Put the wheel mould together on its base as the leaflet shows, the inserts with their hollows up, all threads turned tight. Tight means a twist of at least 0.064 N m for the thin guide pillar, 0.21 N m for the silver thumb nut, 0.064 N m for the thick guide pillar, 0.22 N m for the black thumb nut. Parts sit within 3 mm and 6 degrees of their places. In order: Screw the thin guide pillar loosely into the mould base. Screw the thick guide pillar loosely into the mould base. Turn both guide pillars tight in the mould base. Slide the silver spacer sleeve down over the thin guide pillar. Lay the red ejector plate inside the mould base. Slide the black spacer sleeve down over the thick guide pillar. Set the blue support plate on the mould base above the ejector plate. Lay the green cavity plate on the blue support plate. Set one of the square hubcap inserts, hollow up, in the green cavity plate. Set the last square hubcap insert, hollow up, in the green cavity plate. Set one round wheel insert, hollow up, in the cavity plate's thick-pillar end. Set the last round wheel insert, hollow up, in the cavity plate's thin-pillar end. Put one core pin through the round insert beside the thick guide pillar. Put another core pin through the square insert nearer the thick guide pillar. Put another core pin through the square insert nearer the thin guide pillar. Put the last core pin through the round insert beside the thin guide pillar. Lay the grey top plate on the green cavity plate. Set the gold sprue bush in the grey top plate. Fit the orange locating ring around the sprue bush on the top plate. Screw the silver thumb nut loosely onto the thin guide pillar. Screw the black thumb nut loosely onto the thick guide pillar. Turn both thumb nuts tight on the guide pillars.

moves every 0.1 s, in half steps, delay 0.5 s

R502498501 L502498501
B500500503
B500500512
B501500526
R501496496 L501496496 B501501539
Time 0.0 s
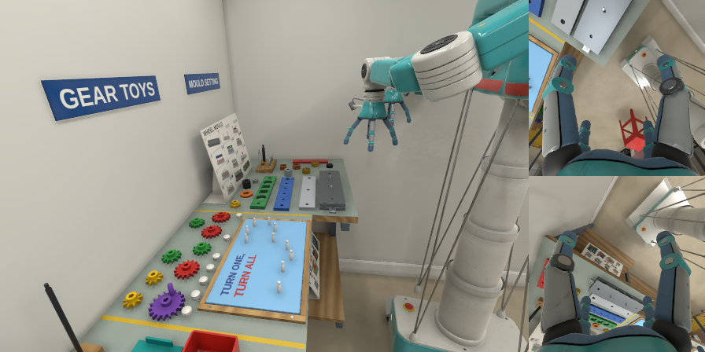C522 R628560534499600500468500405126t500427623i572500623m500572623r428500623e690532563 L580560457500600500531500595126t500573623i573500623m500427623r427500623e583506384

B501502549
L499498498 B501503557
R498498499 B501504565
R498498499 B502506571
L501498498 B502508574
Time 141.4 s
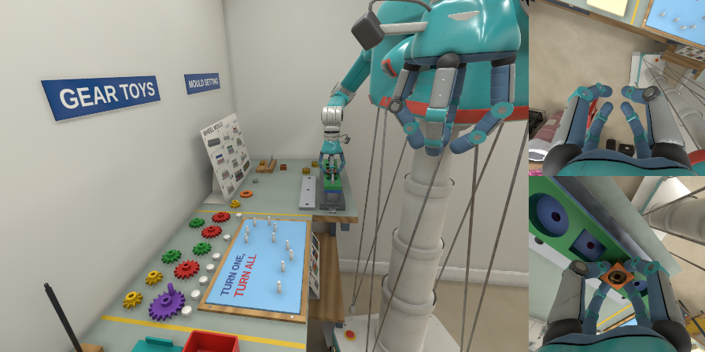C522 R556597489500600498481498402027t500480622i521500622m500520623r480500622e583530556 L545523321500600500423500564022t500518623i518500623m500483623r483500623e607463283

R479470536m500503500r497500500
R465492565500498500500t500498500r497500500
R457508583500496500500i501500500m500502500r497500500
R454512589500494500500t500498501
R451512590502494501500i501500500
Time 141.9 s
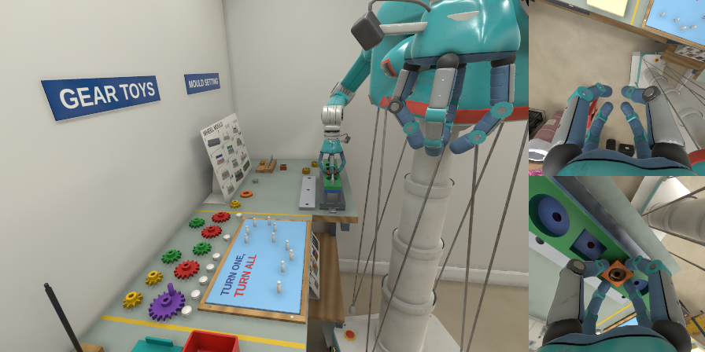C522 R556595489500600498481498402033t500476622i524500623m500523623r478500623e583530557 L545523321500600500423500564022t500518623i518500623m500483623r483500623e607463283

R452512588502496501500
R452512588500496500500
R451512590500496500500
R451512590502496501500
R452512588501494502500
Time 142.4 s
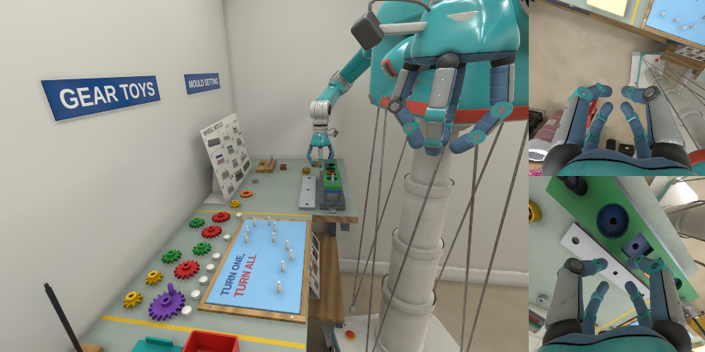C522 R545594509500600498485498401040t500473623i527500623m500527623r474500623e583515567 L545523321500600500423500564022t500518623i518500623m500483623r483500623e607463283

R452514588501494502500
R454514589502494501500
R454516589500496500500
R453516584500496500500
R456516581500496500500
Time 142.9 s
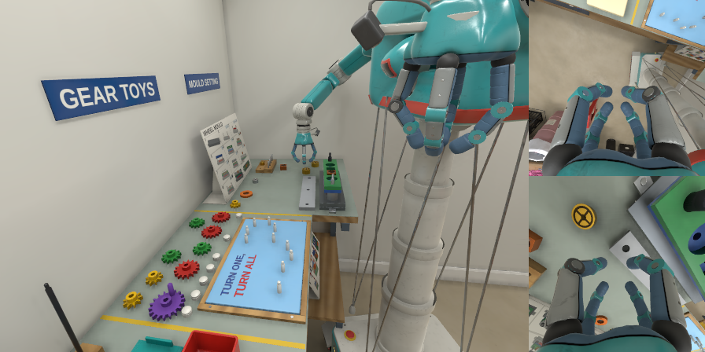C522 R532597533500600499488499401040t500473623i527500623m500527623r473500623e582507570 L545523321500600500423500564022t500518623i518500623m500483623r483500623e607463283

R459516576502496501500
R469512558502496501500
R480508540
R490502520
R498500506
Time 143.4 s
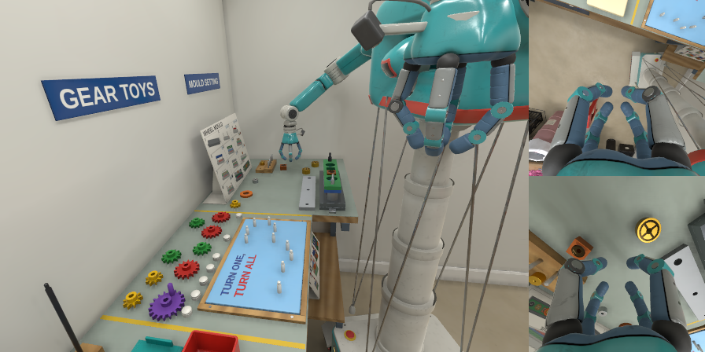C522 R518602557500600499493499400040t500473623i527500623m500527623r473500623e577509568 L545523321500600500423500564022t500518623i518500623m500483623r483500623e607463283

hold
hold
hold
R501512502t500498500i502500500m500502500r498500501
R499528502
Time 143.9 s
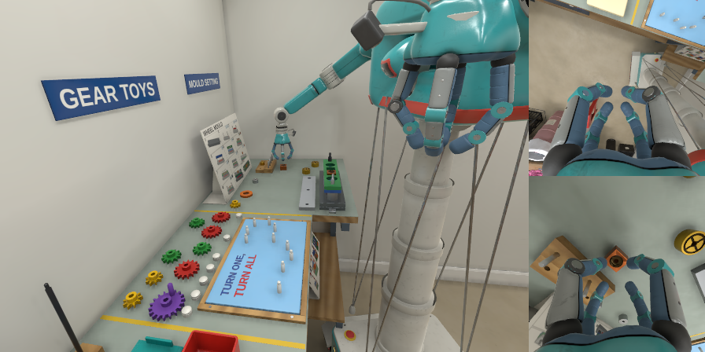C522 R512605568500600500495500400040t500473623i527500623m500527623r473500623e573512565 L545523321500600500423500564022t500518623i518500623m500483623r483500623e607463283

R500536500m500502500r498500500
R500534500
R501530498
R501526498
R502514501
hold
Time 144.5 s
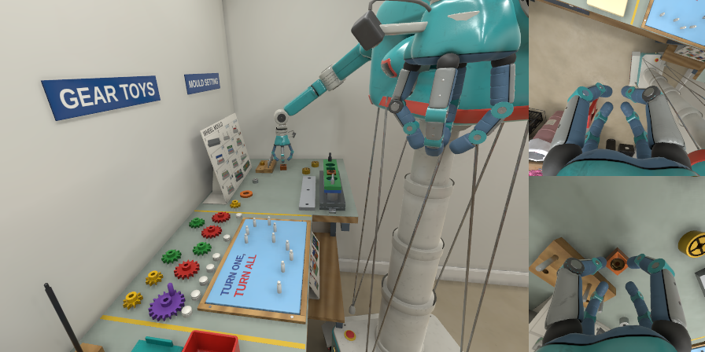C522 R512609568500600500495500400044t500471623i528500623m500528623r472500623e571516562 L545523321500600500423500564022t500518623i518500623m500483623r483500623e607463283

hold
Rt500505500i496500500m500495500r504500500
Rt500506500i495500500
Rt500506500i495500500m500495500r505500500
Rt500506500i495500500m500495500r505500500
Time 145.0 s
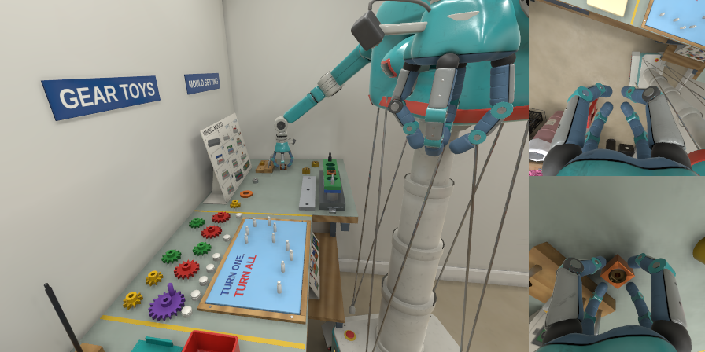C522 R512616568500600500495500400045t500471623i529500623m500529623r471500623e570520559 L545523321500600500423500564022t500518623i518500623m500483623r483500623e607463283

Rt500506500i495500500m500495500r505500500
Rt500501500i499500500m500494500r505500500
Rm500499499r505500500
Rt500507497i491500497m500492497r506500498
Rt500518492i477500489m500478489r519500490
Rt500523488i469500483m500470483r527500484
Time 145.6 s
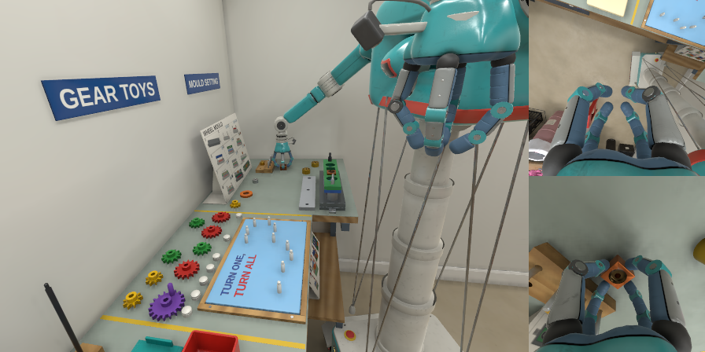C522 R512616568500600500495500400032t500478624i524500624m500523624r477500623e570519559 L545523321500600500423500564022t500518623i518500623m500483623r483500623e607463283

Ri471500483r526500484
R500494500
R502474501
R502452499
R513440485
R528438462498502499500t500522487i470500482m500470481r527500483
R544450440498504499500t500525485i467500479m500467478r530500480
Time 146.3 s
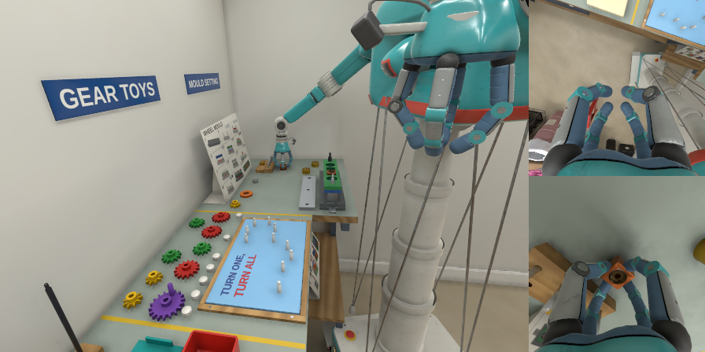C522 R512616568500600500495500400028t500480623i522500623m500521623r480500623e570519559 L545523321500600500423500564022t500518623i518500623m500483623r483500623e607463283

R553464426500504500500t500527483i464500475m500464475r533500477
R557474417500504500500t500528482i463500473m500463473r534500475
R558476415500506500500
R560476415498506499500
R559474417498504499500
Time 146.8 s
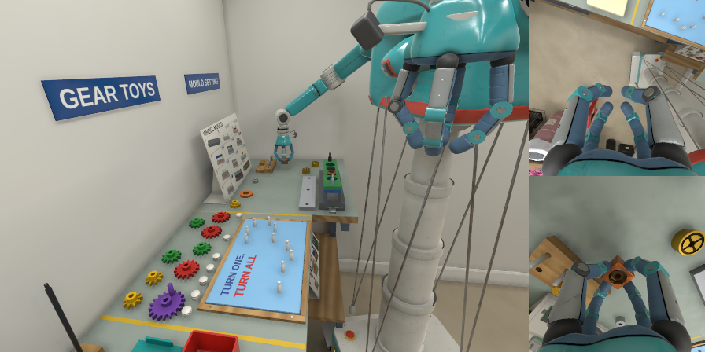C522 R516604563500600500494500400027t500480623i522500623m500521623r481500622e577509568 L545523321500600500423500564022t500518623i518500623m500483623r483500623e607464283

R557474417498504499500
R557474417500504500500
R559474417500506500500
R560474415
R558476415498504499500
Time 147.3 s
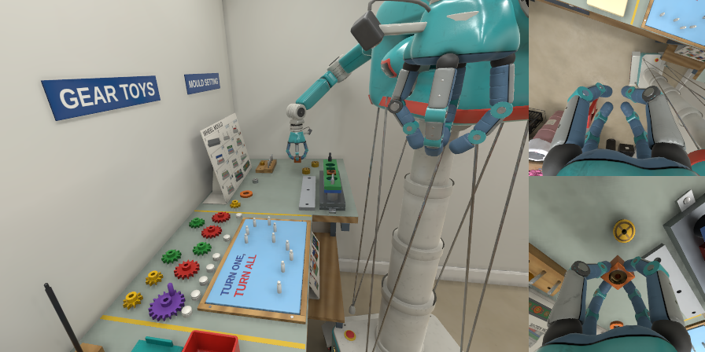C522 R531598541500600500490500401027t500480623i522500623m500521623r481500622e585504572 L545523321500600500423500564022t500518623i518500623m500483623r483500623e607464283

R557476419500506500500
R551478425
R543482437500504500500
R528494460
R516508480
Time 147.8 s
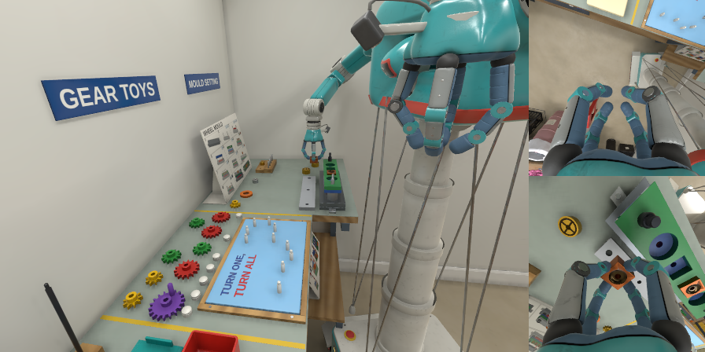C522 R547591518499600500486500401027t500480623i522500623m500521623r481500622e587509571 L545523321500600500423500564022t500518623i518500623m500483623r483500623e607464283

R506512493
R501510498
R500508500
R502506501
hold
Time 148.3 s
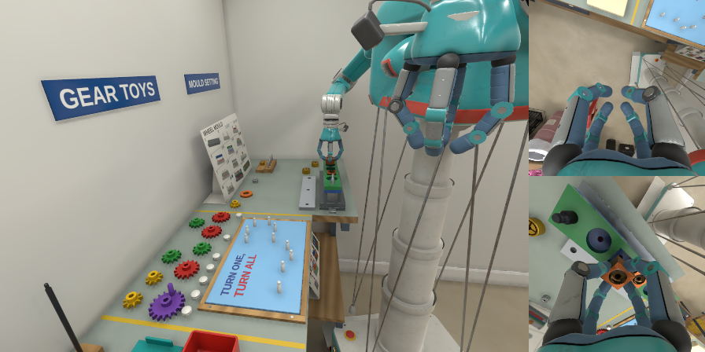C522 R558589502499600500482500402027t500480623i522500623m500521623r481500622e588518566 L545523321500600500423500564022t500518623i518500623m500483623r483500623e607463283

hold
hold
hold
hold
hold
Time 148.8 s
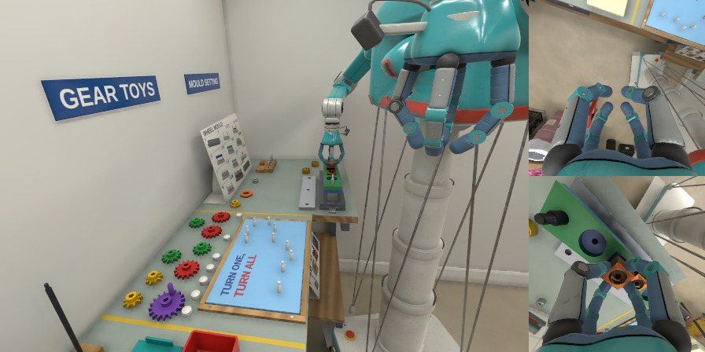C522 R558592502499600500482500402027t500480623i522500623m500521623r481500622e588520566 L545523321500600500423500564022t500518623i518500623m500483623r483500623e607463283

hold
R499504502499500498500
R499510504499502496500
R499512502
R500512500500500500500
R500512500
R502512501
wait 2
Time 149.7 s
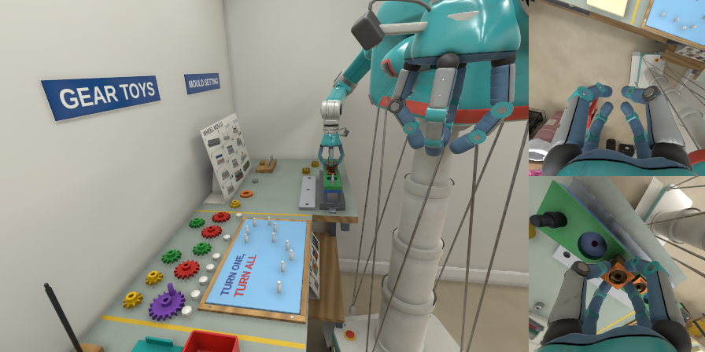C522 R558594502501600499481500402027t500480623i522500623m500521623r481500622e588520565 L545523321500600500423500564022t500518623i518500623m500483623r483500623e607463283

R500498500
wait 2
R500500500t500515493i479500490m501479490r519500490
R500500500500502500500t500499500i499500500m500499500r501500500
Rt500499500i501500500m500501500r499500500
R502496501500500500500t500498500i502500500m500502500r498500500
R501478502500498500500t500497500i503500500m500503500r497500500
R500456508t500495500i504500500m500504500r495500500
R498444535500502500500i503500500
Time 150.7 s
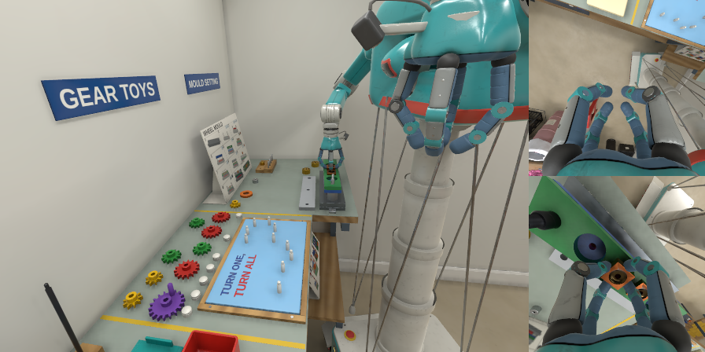C522 R558597502501600500481500402028t500480623i522500623m500521623r480500622e589522564 L545523321500600500423500564022t500518623i518500623m500483623r483500623e607463283

R497442568499504502500
R497450589499504502500
R497460597501504502500r499500500
R496474601502506501500
R495486605500506500500
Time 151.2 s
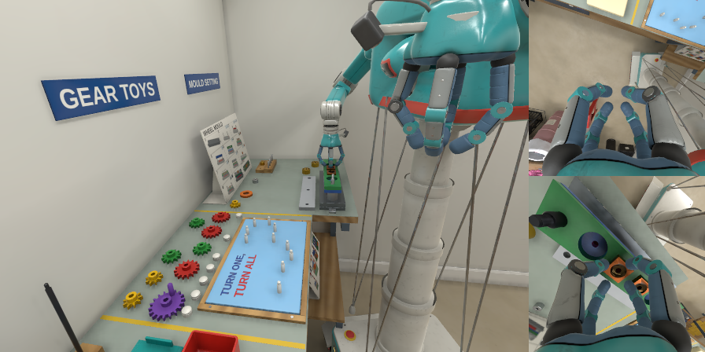C522 R558591504501600499482500402038t500474624i527500624m500526623r475500623e588515568 L545523321500600500423500564022t500518623i518500623m500483623r483500623e607463283

R494496607500506500500
R495504605500506500500
R495518603500506500500
R497534597500506500500
R497552589500506500500
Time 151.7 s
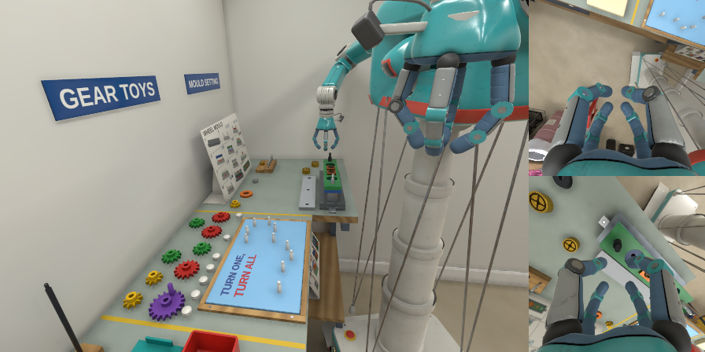C522 R557581529500600500477500403041t500473624i527500624m500527624r473500623e594485578 L545523321500600500423500564022t500518623i518500623m500483623r483500623e607463283

R498566579500504500500
R498572566500504500500
R499572556
R497556541
R498538529502502501500
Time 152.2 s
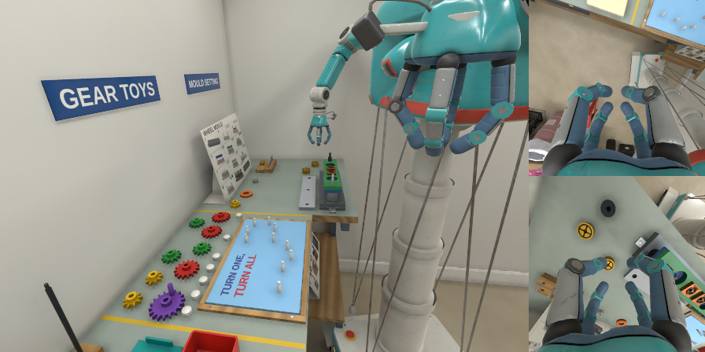C522 R555586556500600500472500404041t500473624i528500624m500527624r473500623e596478578 L545523321500600500423500564022t500518623i518500623m500483623r483500623e607463283

R500516515
hold
hold
R501498498
hold
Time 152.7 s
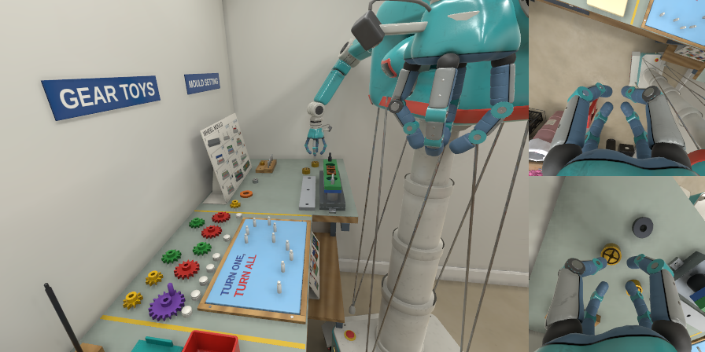C522 R554604572500600499469499405041t500473624i528500624m500527624r473500623e597492577 L545523321500600500423500564022t500518623i518500623m500483623r483500623e607463283

hold
R500514500t500495499i505500499m500505499r495500500
R500528500
R500536500t500496500i504500500m500504500
R500534500
R500530500
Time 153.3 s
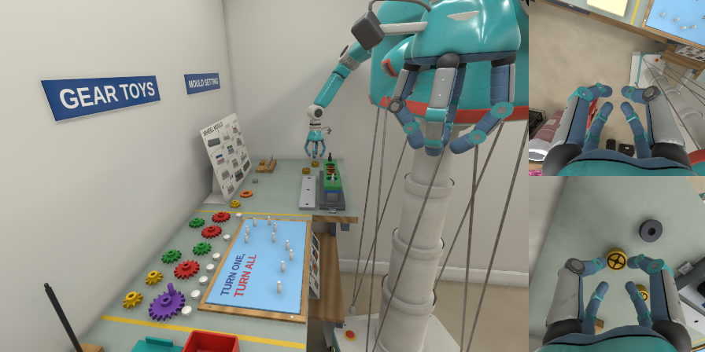C522 R554605573500600500468500405041t500473624i528500624m500527624r473500623e597493577 L545523321500600500423500564022t500518623i518500623m500483623r483500623e607463283

R502524501
R502514501
hold
hold
hold
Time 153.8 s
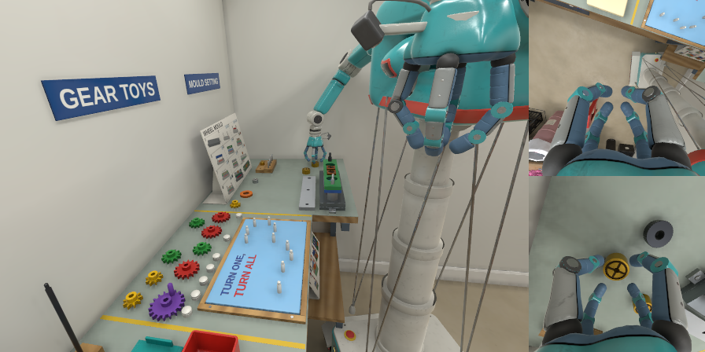C522 R554614573500600500468500405051t500468623i532500623m500532623r468500623e596502575 L545523321500600500423500564022t500518623i518500623m500483623r483500623e607463283

Rt500505500i495500500m500495500r505500500
hold
Rt500505500i494500500m500495500r505500500
Rt500505500i494500500m500495500r505500500
Rt500505500i494500500m500495500r505500500
R500498500t500501500i494500500m500495500r505500500
Ri500500499m500497500r501500500
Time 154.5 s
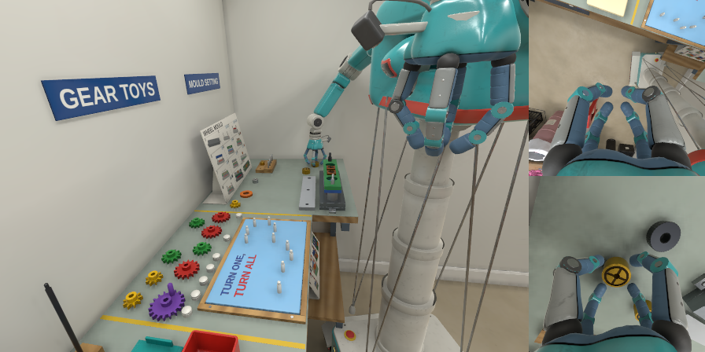C522 R554616573500600500468500405046t500470623i530500623m500530623r470500623e596504574 L545523321500600500423500564022t500518623i518500623m500483623r483500623e607463283

Rt500512496i484500493m500485494r515500494
Rt500523489i470500483m500472484r529500484
Rt500529483i462500474m500463474r537500474
Rm500464475r536500475
R500492500t500527484
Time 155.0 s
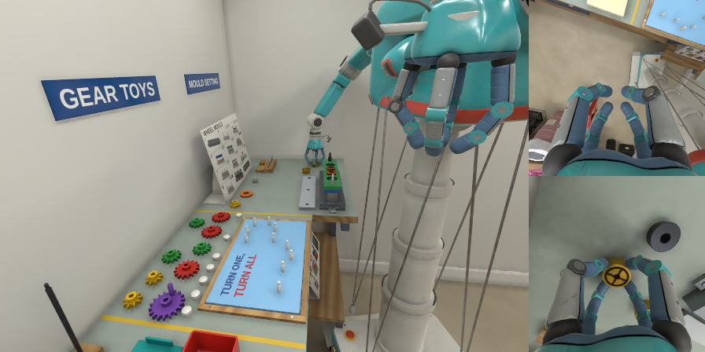C522 R554616573500600500468500405037t500474624i525500624m500524624r475500624e596504574 L545523321500600500423500564022t500518623i518500623m500483623r483500623e607463283

R500472500r535500476
R501448496
R504426480498506499500
R506408464498514499500
R507400454500516500500
